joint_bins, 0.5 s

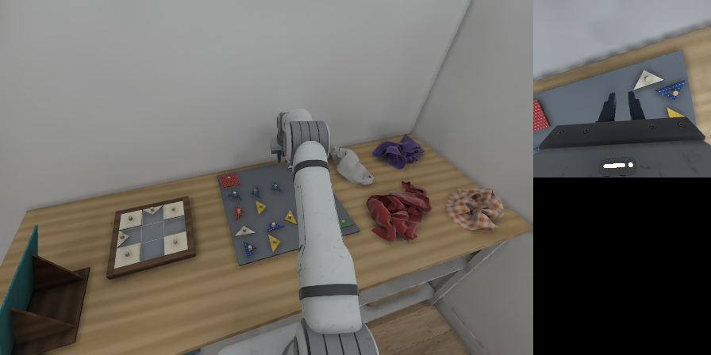R joints 15 66 54 1 46 -4, 810 -193 874, 24 -5 -97, -19 -98 0, 22. Torso joints 541. Base. Camera 3 126 1577, 70 -21 -68, -29 -96 0

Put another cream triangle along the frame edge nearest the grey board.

141 155 83 129 140 129 50 128 128 128 128
